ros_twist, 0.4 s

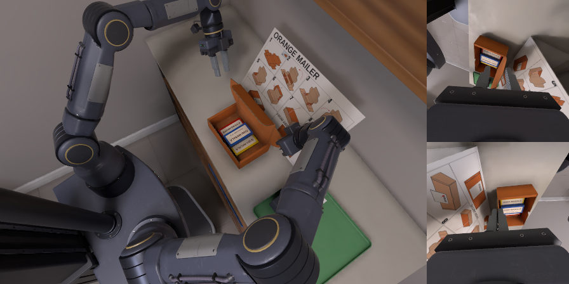R 563 -160 161, 3 41 -91, -99 11 2, 2. L 581 165 195, -17 -49 -86, 97 7 -23, 34. Base. Camera 231 -288 865, 21 35 -91, 78 -62 -6

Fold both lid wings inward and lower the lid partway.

right_twist: {linear: {x: 0.000, y: 0.000, z: 0.000}, angular: {x: 0.00, y: 0.00, z: 0.00}}
right_gripper: {position: 0.000}
left_twist: {linear: {x: 0.030, y: -0.042, z: -0.061}, angular: {x: 0.16, y: -0.44, z: -0.39}}
left_gripper: {position: 0.034}
cmd_vel: {linear: {x: 0.000, y: 0.000}, angular: {z: 0.000}}
